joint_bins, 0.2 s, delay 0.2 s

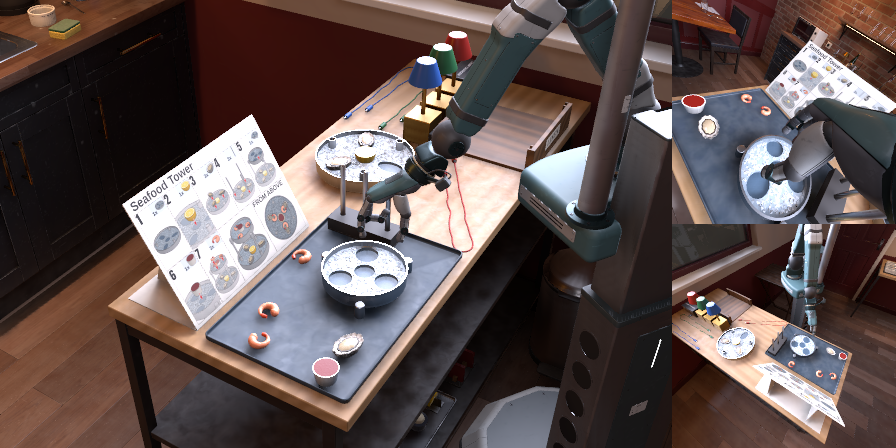R joints -76 25 129 -16 21, 161 496 1027, -18 17 -97, 52 85 5, 40, tips 15 9 124, 15 84 126, 6 44 74. Torso joints 744. Base. Camera -990 1106 2016, 73 -33 -60, -41 -91 -1

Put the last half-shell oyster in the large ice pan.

116 153 104 126 143 106 128 128 128 128 128 128 128 128 128 128 128 128 128
